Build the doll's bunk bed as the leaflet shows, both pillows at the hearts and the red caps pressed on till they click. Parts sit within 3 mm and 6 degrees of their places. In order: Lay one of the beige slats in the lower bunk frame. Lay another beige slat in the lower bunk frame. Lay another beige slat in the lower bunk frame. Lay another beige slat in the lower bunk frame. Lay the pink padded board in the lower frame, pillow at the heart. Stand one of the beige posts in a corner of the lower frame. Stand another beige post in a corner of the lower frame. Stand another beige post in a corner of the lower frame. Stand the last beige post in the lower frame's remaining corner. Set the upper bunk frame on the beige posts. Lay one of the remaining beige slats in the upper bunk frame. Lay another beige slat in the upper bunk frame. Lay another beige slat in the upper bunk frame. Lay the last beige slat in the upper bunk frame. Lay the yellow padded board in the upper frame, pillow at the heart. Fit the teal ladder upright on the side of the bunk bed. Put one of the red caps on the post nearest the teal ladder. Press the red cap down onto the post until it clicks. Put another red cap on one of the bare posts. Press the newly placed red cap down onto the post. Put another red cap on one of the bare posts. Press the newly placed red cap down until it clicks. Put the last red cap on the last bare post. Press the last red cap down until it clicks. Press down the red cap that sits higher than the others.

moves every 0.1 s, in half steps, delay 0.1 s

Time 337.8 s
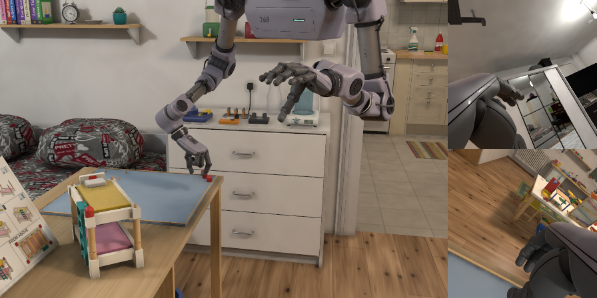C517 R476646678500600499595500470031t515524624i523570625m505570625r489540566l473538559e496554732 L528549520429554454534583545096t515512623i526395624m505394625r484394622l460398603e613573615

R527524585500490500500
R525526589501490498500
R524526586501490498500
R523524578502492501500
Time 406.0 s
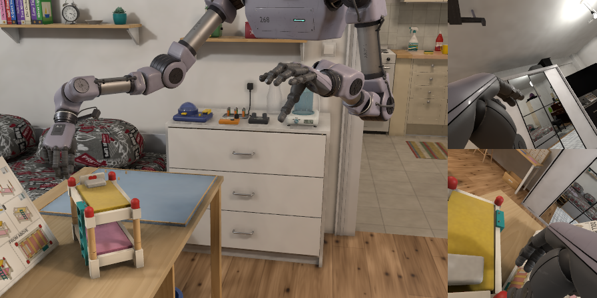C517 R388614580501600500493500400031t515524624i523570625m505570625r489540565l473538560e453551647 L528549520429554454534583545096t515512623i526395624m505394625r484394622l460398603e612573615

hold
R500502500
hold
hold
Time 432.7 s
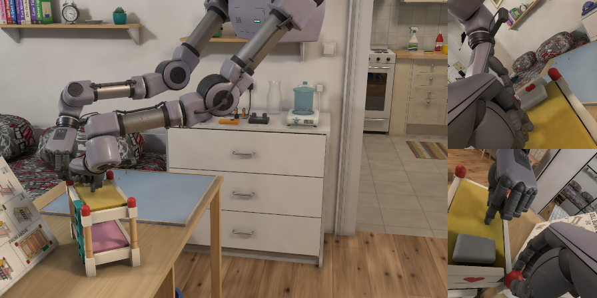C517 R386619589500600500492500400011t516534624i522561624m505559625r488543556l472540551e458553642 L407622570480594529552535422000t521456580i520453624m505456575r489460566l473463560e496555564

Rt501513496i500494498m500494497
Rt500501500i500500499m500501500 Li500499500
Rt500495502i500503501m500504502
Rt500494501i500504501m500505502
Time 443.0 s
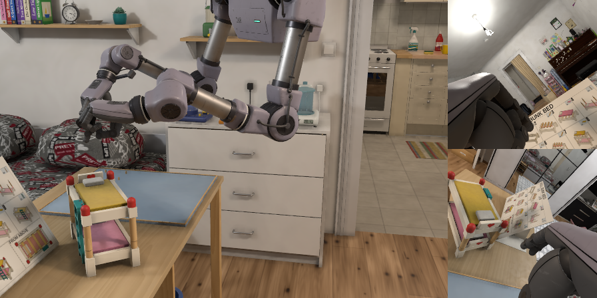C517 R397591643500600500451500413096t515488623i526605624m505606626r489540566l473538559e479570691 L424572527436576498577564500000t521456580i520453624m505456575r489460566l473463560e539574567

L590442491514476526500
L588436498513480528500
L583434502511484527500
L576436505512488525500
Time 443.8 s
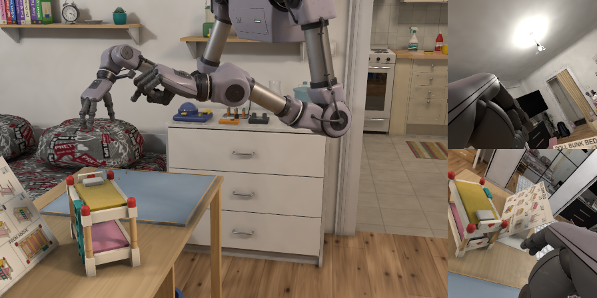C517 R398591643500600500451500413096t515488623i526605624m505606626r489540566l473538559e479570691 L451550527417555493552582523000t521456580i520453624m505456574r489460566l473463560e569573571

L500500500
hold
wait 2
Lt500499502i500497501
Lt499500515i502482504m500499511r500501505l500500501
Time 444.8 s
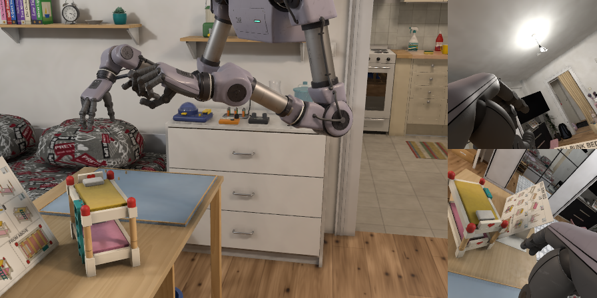C517 R398591643500600500451500413096t515488623i526605624m505606626r489540566l473538559e479570691 L451550527416554493551582524043t517482622i524411629m505435616r489450606l473462587e570573572

Lt499520499i501489497m500476503l490450507
Lm500490499r498481498l495476495
Lt500504499r499493499l498491496
Ll499495498
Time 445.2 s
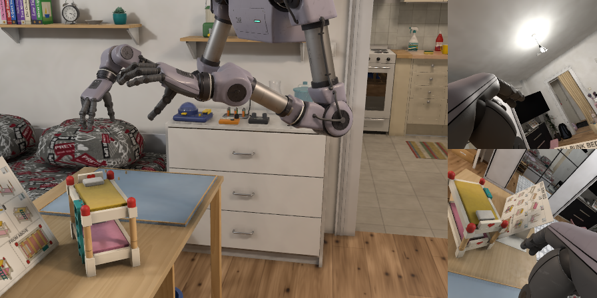C517 R398591643500600500451500413096t515488623i526605624m505606626r489540566l473538559e479570691 L451550527416554493551582524096t515511623i526395625m505395625r484395622l461402605e570573572

Lm500499500
Ll500498499
hold
hold
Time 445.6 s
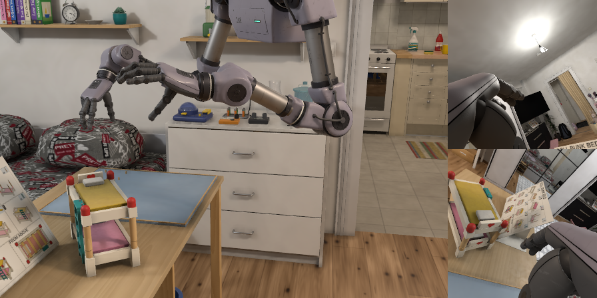C517 R398591643500600500451500413096t515488623i526605624m505606626r489540566l473538559e479570691 L451550527416554493551582524096t515512623i526395625m505394625r484393622l460399604e570573572

hold
hold
hold
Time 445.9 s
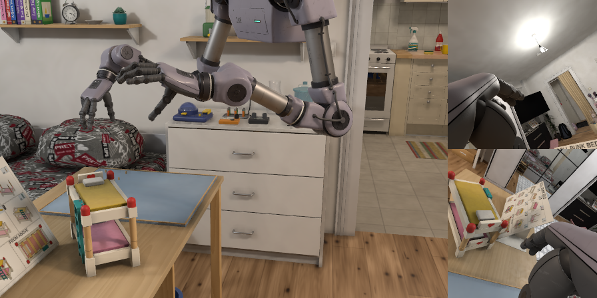C517 R398591643500600500451500413096t515488623i526605624m505606626r489540566l473538559e479570691 L451550527416554493551582524096t515512623i526395625m505394625r484393622l460399604e570573572

hold
hold
hold
hold
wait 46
done
